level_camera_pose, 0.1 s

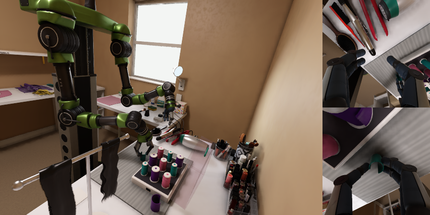R -41 542 724, 0 100 0, -90 0 -44, 25, tips 0 -23 145, 12 20 147, -12 20 147. L 98 415 943, 0 100 0, 32 0 -95, 49, tips 0 33 145, 12 -32 146, -12 -33 147. Base. Camera 593, 4 32 95, 99 -12 0
R490636431500600500410500456025t500500500i500500500m500500500 L525604486500600500532500405049t500500500i500500500m500500500 B500500500

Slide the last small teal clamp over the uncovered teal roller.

R490634431500600500410500456024i500499499m500497500
